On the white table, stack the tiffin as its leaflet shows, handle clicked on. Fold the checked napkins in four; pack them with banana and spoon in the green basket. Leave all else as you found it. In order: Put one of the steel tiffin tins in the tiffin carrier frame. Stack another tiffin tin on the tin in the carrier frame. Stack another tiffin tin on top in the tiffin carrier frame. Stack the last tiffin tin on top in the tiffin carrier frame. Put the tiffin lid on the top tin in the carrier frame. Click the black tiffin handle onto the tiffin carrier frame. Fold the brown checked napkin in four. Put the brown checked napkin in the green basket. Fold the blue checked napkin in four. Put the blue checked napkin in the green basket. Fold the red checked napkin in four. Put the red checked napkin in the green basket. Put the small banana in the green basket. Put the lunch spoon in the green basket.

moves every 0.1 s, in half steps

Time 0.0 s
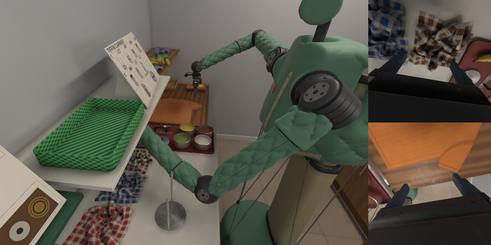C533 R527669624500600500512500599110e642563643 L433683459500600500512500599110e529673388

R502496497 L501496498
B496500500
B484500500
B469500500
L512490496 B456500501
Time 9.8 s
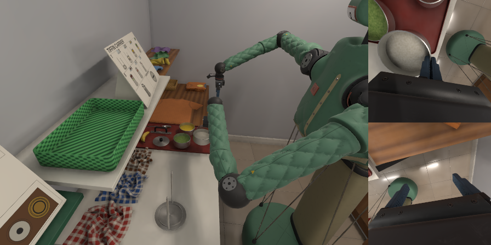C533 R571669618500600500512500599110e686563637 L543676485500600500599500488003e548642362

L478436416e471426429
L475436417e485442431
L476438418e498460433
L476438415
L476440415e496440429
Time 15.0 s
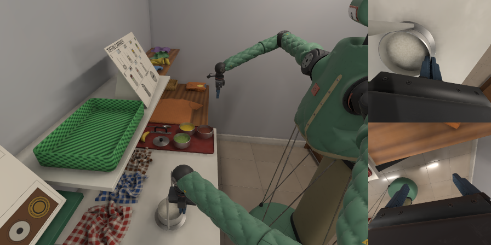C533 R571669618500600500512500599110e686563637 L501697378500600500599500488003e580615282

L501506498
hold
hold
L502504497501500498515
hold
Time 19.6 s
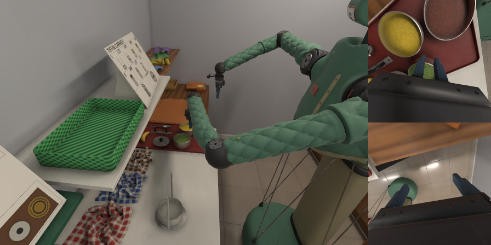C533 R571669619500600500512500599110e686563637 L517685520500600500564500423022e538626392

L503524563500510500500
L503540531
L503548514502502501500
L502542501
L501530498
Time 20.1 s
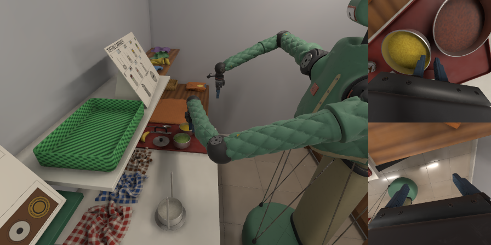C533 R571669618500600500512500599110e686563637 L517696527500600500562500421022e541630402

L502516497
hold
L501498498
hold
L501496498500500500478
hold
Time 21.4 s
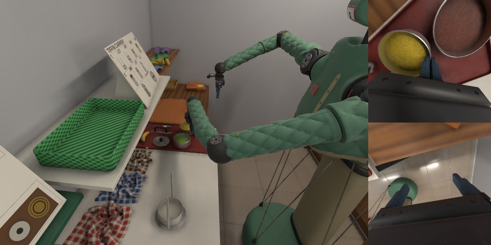C533 R571669619500600500512500599110e686563637 L517695527500600500562500421003e540629402

L502434497
L501424488
L501428474502498501500
L500438447500492500500
L497444423500486500500
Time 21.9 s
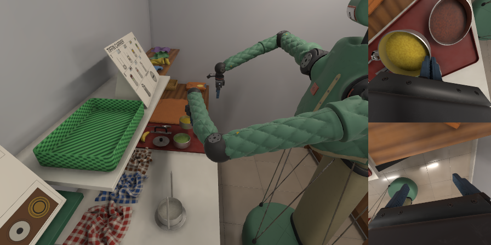C533 R571669619500600500512500599110e686562637 L517679522500600500563500423003e537623396

L498450408500484500500
L498454401500484500500
L499456400500484500500e494488418
L499458400500484500500e498486416
L497458398500484500500e502488416
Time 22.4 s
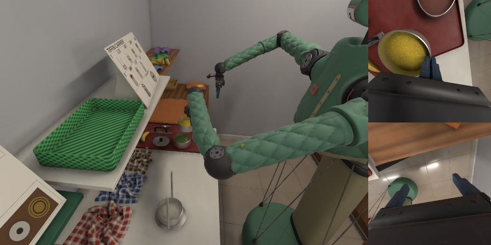C533 R571669618500600500512500599110e686563637 L516668497500600500574500433003e535620372

L497458398500484500500e506490417
L498458397500482500500e509490414
L500458398500482500500e511488418
L497458398500484500500e513484419
L498460401500484500500
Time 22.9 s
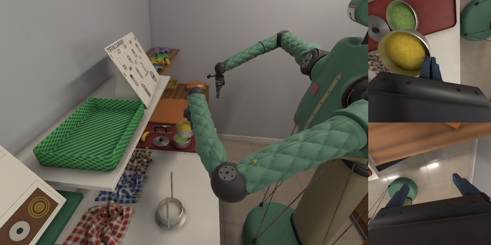C533 R571669618500600500512500599110e686563637 L515658472500600500583500444003e538616348

L496458397500484500500
L496460400500484500500
L495462395500484500500
L493466398500484500500
L490470396500484500500
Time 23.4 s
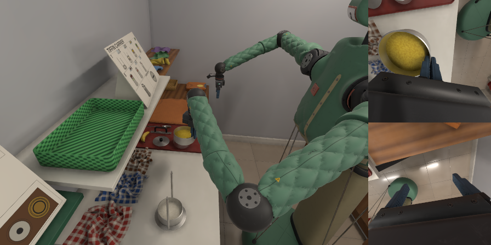C533 R571669618500600500512500599110e686563637 L514649445500600500590500457003e546612324

L490474396500484500500
L487478396500484500500
L485480395502486501500e541478426
L482484395500486500500e542476429
L481486394499486502500e544480433
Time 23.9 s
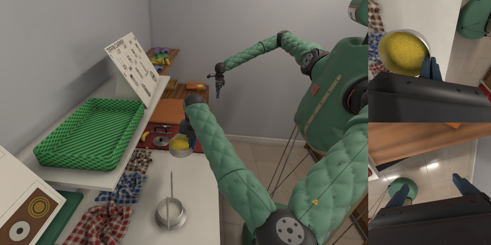C533 R571669618500600500512500599110e686563637 L510644419501600500595500470003e557606302

L479490393499486502500e546478434
L478492395501488503500
L476494394502486501500
L479494398500486500500
L478494405499488502500
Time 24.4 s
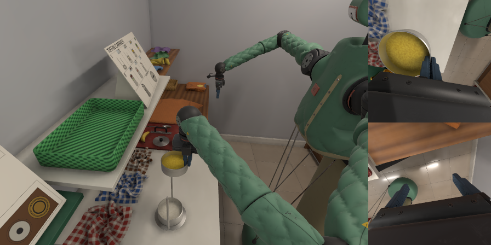C533 R571669618500600500512500599110e686563637 L504643392500600501598500481003e571601285

L480494413499490502500
L487496435499492502500
L494496457
L498496479
L500496493502498501500
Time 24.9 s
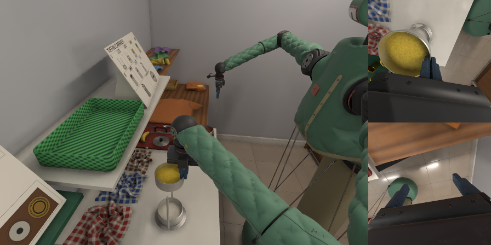C533 R571669618500600500512500599110e686563637 L501642378500600500599500487003e578598278

hold
hold
L502510497
L502524497
L502544497
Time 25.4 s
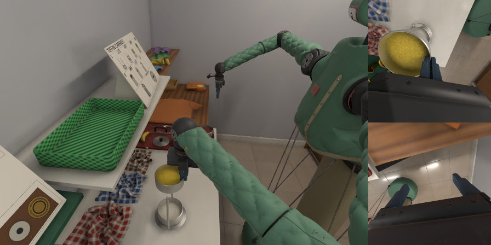C533 R571669618500600500512500599110e686563637 L501645377500600500599500488003e579599278

L501558498
L501568498e495520511
L501568498
L501570498
L504572498
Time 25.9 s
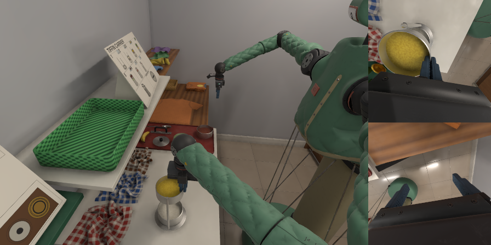C533 R571669619500600500512500599110e686563637 L501663378500600500599500488003e580604278

L501570498
L501568498
L501568498
L504562498
L501546498
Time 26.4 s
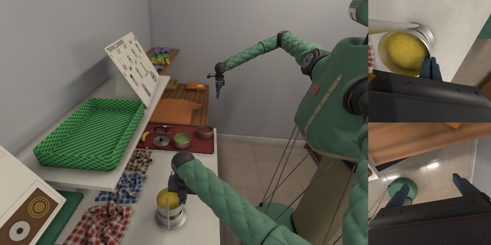C533 R571669618500600500512500599110e686563637 L501681378500600500599500488003e581611280

L501530498
L501516498
L502512497
hold
L501500498
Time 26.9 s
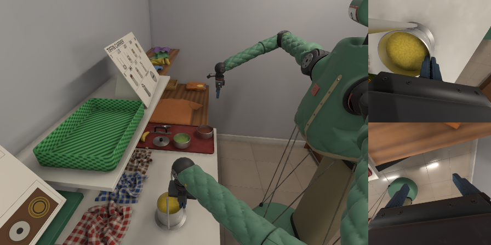C533 R571669618500600500512500599110e686563637 L501687377500600500599500488003e582613281

hold
hold
L501500498500500500515
hold
hold
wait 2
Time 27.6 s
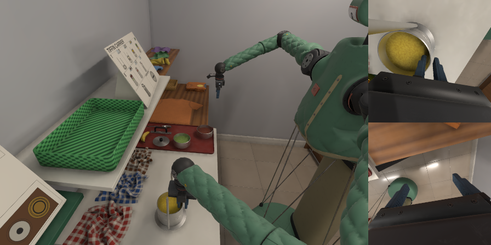C533 R571669619500600500512500599110e686563637 L501687378500600500599500488018e581614281

hold
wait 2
L501484498
L503470499
L506454499
L514450497
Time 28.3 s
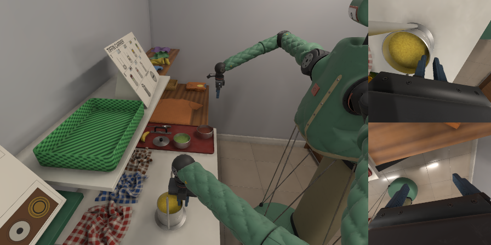C533 R571669618500600500512500599110e686563637 L501682378500600500599500488018e581612280

L534452499e501478491
L557466505500500500503
L568478521
L566486538
L547492566
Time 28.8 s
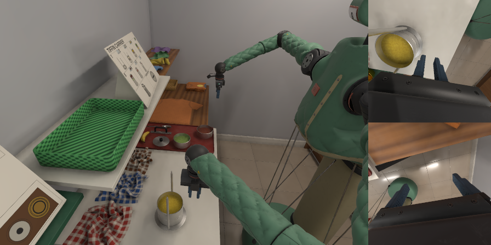C533 R571669618500600500512500599110e686563637 L514674382499600500599501488021e584609277

L528498590
L513500604
L507502609
L506504611
L504504610e432534591
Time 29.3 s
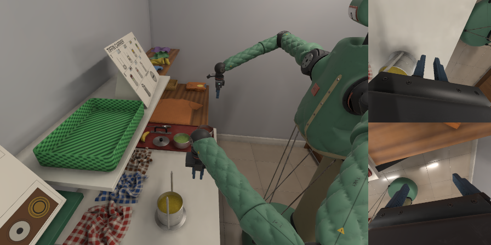C533 R571669619500600500512500599110e686564637 L518675409500600500599500488021e570618293

L502504606
L498506608
L498510608
L497510610
L495508609
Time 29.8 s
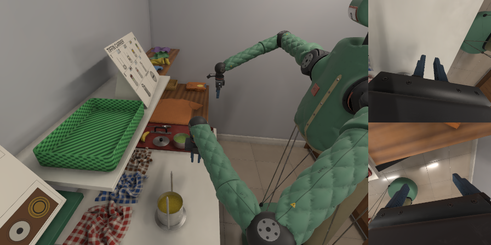C533 R571669619500600500512500599110e686563637 L517677438500600500599500488021e556626317

L496508607
L496510607
L496510607e463514610
L496508607
L495508609
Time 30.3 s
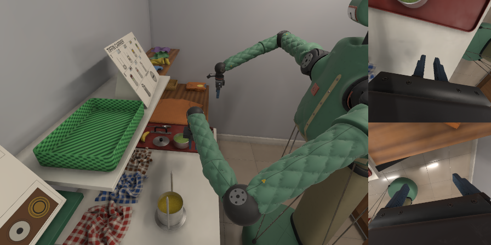C533 R571669619500600500512500599110e686563637 L515680466500600500599500488021e546631344

L496510607
L496510607
L496508604
L496510597
L497520581
